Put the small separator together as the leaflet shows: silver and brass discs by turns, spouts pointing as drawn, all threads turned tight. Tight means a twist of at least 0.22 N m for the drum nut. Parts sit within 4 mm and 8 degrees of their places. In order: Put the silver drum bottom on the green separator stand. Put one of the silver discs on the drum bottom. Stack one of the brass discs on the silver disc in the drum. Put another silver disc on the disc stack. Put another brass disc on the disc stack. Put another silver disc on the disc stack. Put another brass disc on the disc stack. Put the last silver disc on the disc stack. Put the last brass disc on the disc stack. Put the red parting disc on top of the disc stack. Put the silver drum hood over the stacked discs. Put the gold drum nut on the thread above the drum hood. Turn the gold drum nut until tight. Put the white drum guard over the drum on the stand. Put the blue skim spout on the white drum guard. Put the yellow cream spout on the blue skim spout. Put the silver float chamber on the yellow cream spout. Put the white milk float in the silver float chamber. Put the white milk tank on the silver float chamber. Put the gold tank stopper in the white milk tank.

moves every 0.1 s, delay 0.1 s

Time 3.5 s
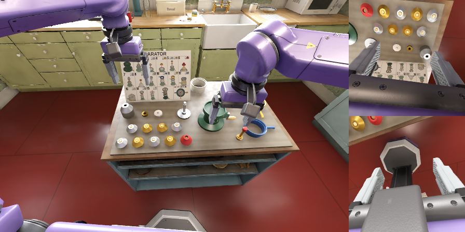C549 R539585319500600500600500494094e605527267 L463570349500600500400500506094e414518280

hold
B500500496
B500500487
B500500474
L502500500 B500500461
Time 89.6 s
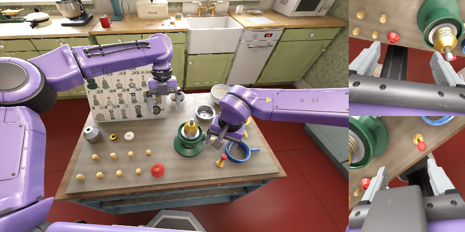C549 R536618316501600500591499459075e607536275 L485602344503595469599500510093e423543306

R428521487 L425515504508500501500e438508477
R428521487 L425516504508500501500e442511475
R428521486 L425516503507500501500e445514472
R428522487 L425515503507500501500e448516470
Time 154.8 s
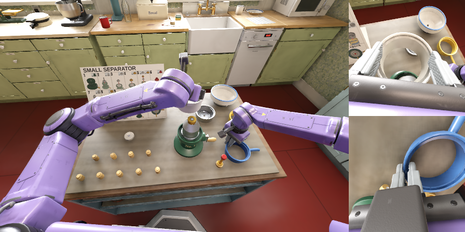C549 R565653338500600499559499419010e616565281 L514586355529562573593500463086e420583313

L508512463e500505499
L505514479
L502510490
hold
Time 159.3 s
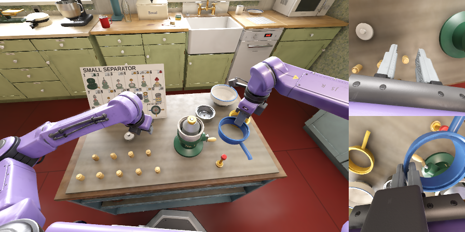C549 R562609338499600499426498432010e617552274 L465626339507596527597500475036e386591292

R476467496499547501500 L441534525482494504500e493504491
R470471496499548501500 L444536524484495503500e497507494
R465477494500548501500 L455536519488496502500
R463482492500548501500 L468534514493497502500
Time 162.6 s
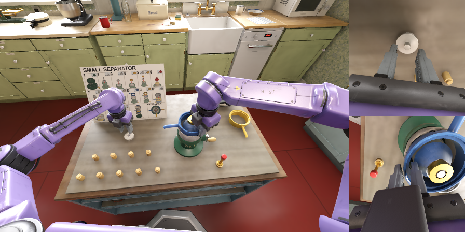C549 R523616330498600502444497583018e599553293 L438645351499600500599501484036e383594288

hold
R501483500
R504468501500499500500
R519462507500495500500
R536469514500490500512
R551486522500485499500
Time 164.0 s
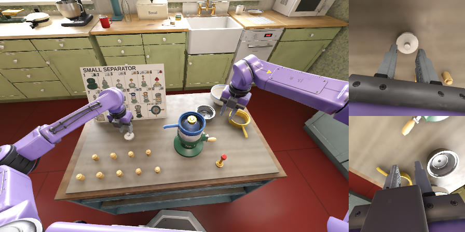C549 R556617354498600500414499551030e607554287 L438645351499600500599501484036e383594288

R541540550501478499500
R539542549501479499500
R536544546501481499500
R528543537501485499500
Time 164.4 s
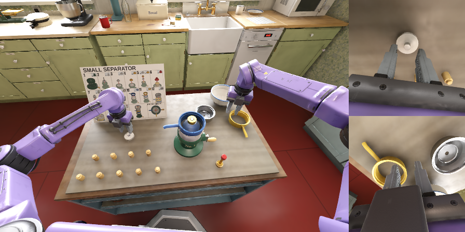C549 R569629369499600500405499530030e602561293 L438645351499600500599501484036e383594288

R520538527
R511527515501495499500
hold
hold
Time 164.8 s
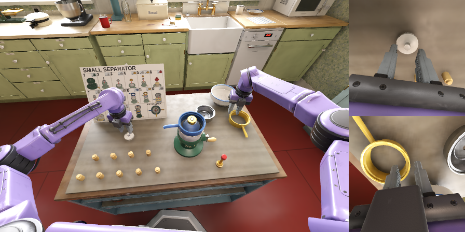C549 R577641379500600500401500517030e595569299 L437645351499600500599501484036e383594287

hold
hold
R498507500
R498514500
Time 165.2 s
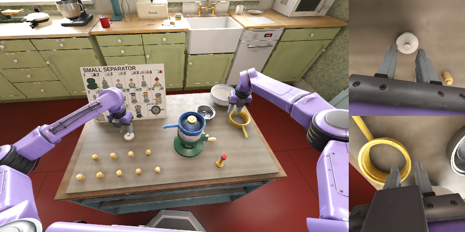C549 R578643380500600500401500516030e594570299 L438645351499600500599501484036e383594288

R497521500
R498524501
R499523501
R500520500
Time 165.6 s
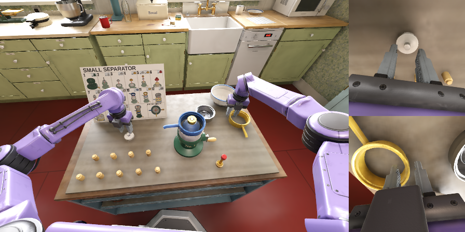C549 R577649380500600500401500516030e593573300 L438645351499600500599501484036e383594288

R500513500
hold
R500503500
R500501500500500501470
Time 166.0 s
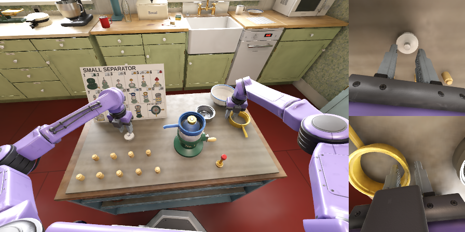C549 R577653380500600500401500516030e592575301 L438645351499600500599501484036e383594288

hold
hold
R500500499500500500500
hold
hold
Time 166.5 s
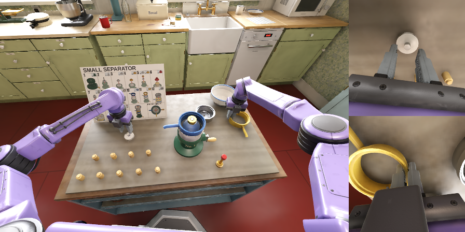C549 R577653380500600500401500516010e592576301 L438645351499600500599501484036e383594288

hold
R496485498
R491469496
R480454491
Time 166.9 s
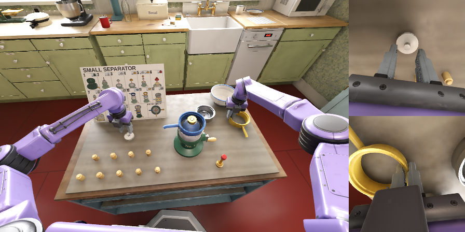C549 R576652380500600500401500516010e593575300 L437645351499600500599501484036e383594287

R469447485500500499500
R458446480
R452447478
R449449476499501499500
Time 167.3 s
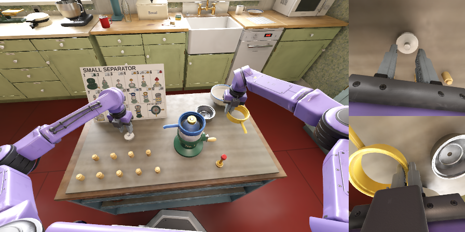C549 R567636375500600501401500516010e596566298 L438645351499600500599501484036e383594288

R448451475
R447452474
R446453474
R445454474
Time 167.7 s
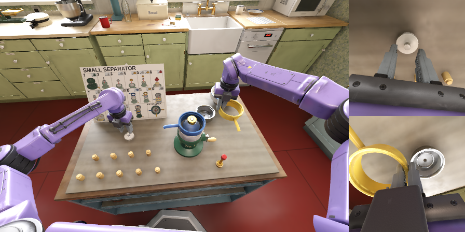C549 R551621368501600500402501517010e594557297 L438645351499600500599501484036e383594288

R445455474500501499500
R444456473
R444458472
R442461470499500499500
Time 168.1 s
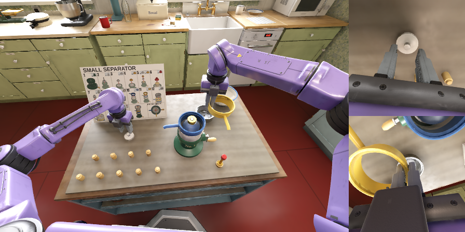C549 R533606360502600501402502518010e589549297 L438645351499600500599501484036e383594287

R442465468
R440473466499500499500
R441482466
R451498471
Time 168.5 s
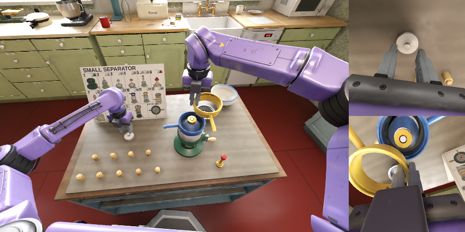C549 R515596350503600500402503518010e580542297 L438645351499600500599501484036e383594288

R465511479
R480514488
R491510494
hold
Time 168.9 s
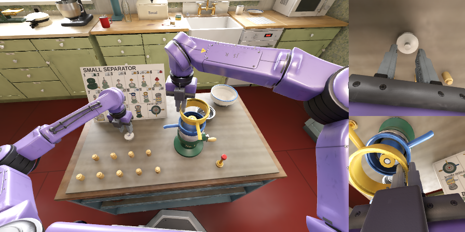C549 R504598343503600500402503518010e574542299 L438645351499600500599501484036e383594287

hold
hold
hold
R501512500500501500500
R502524500500502500500
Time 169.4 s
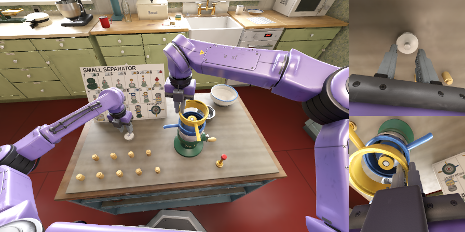C549 R503599343503600500402503518010e573542299 L438645351499600500599501484036e383594288

R501530500
R501526500
R500517500
hold
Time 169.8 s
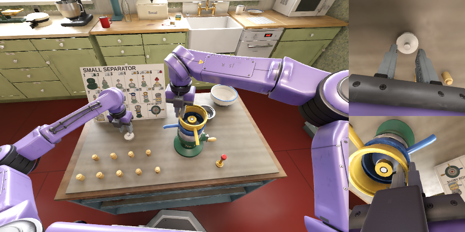C549 R503606343502600500402502520010e574546300 L437645351499600500599501484036e383594287

R500503499
hold
hold
R500501499500500500512
hold
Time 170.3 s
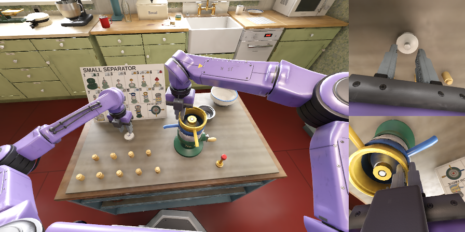C549 R503609343502600500402502520010e574547301 L438645351499600500599501484036e383594288

hold
hold
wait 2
R500484500
R502470503500499500500
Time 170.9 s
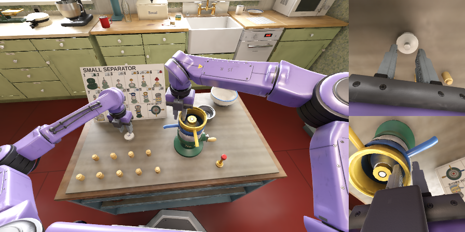C549 R503609343502600500402502520022e574547301 L438645351499600500599501484036e383594288

R509463515500496501500
R518469530500492501508
R527487544500488501500
R533505551500485500500
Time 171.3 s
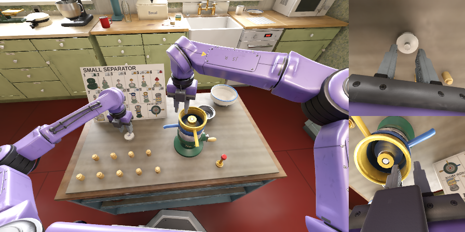C549 R505600346502600500401502517030e574543300 L438645351499600500599501484036e383594288

R536523552500483500500
R536535548500482500500
R536544543501482501500
R535550538501482501500
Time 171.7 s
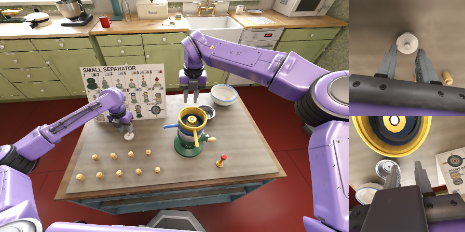C549 R516603362501600499400501500030e573547301 L438645351499600500599501484036e383594287

R534555534501482501500
R531559530501482501500
R527562525500483500500
R522563521500484500500
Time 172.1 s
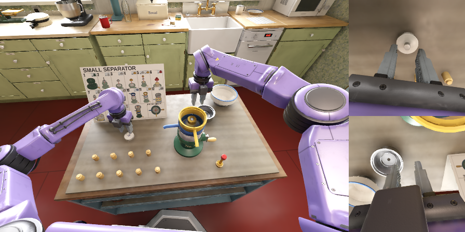C549 R526620374500600500402500480030e573557305 L437645351499600500599501484036e383594287

R515557514501488500500
R509548508
R505531504501496500500
hold
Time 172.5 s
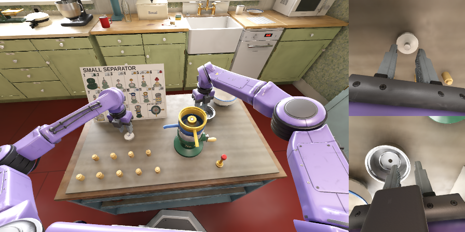C549 R532638379500600500406500466030e572568307 L438645351499600500599501484036e383594287

hold
R500502500
hold
hold
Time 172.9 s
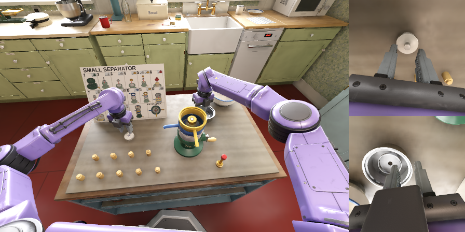C549 R533642380500600500407500464030e572570307 L438645351499600500599501484036e383594288

R497506504 L501510499
R495512507 L501519499500500499500
R493519509 L501526498
R494523508 L500526499
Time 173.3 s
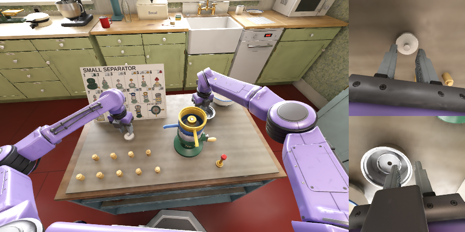C549 R532643381500600500407500465030e570571308 L438647351499600500599501484036e383595287

R496523506 L500519500
R498521503
R499515501
hold
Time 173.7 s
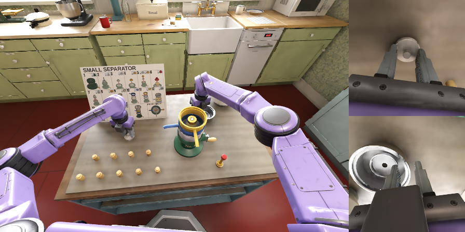C549 R530650383500600500407500465030e565577308 L438654351500600500599500484036e383597287

hold
R500501500500500500470 L500500499500500500474
R500500500
hold
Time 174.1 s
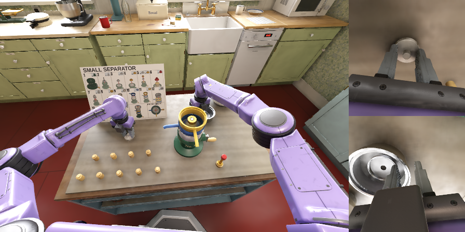C549 R530653383500600500407500465030e564578308 L438654351500600500599500484021e383597287

hold
hold
L500500500500500500497
L500500500500500500497
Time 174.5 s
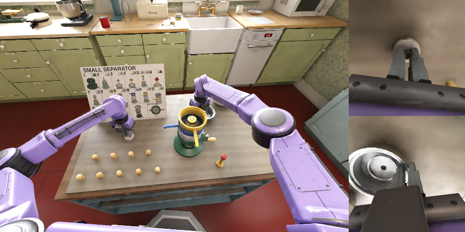C549 R530653383500600500406500465010e564578308 L438654350500600500599500484013e383597287

L500500500500500500505
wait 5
R499484499
R499466497
R497447494
R495435490
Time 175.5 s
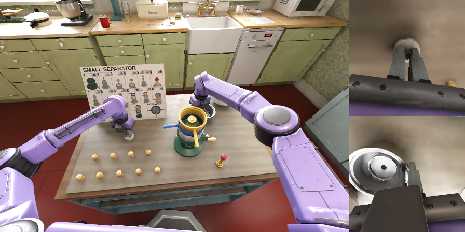C549 R530647382500600500407500464010e565576308 L438654350500600500599500484013e383597286

R492429486
R490427484500500499500
R488427481
R487428479
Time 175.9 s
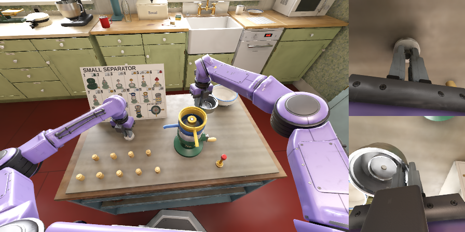C549 R528625378500600501406500465010e570563307 L438654350500600500599500484013e383597287

R485431474500500499500
R482434468
R478441460500500499500
R474449453
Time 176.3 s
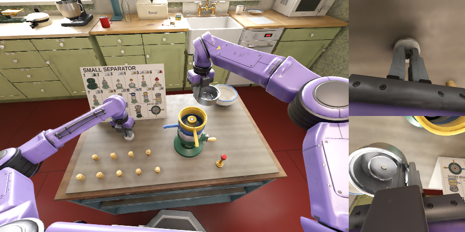C549 R523604370501600501406501465010e572550303 L438654350500600500599500484013e383597287

R469461446500500498500
R467472441
R465485438
R466494438
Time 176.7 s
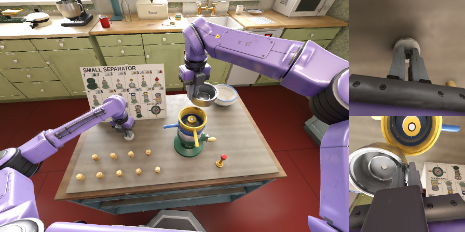C549 R513592354502600502406503465010e575541298 L438654351500600500599500484013e383597287

R472506448
R479515461
R487515477
R493510488
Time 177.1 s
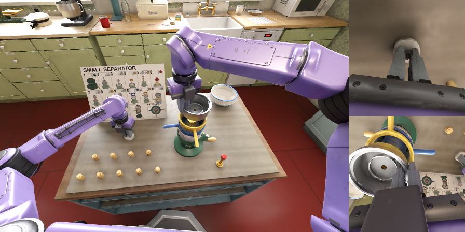C549 R505594338503600501406503465010e577538296 L438654351500600500599500484013e383597287

hold
hold
hold
hold
R501504501
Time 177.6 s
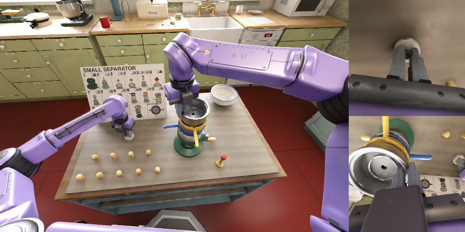C549 R504595336502600501407503465010e577539296 L438654350500600500599500484013e383597287

R501509501
R501513501
R501513500
R500510500
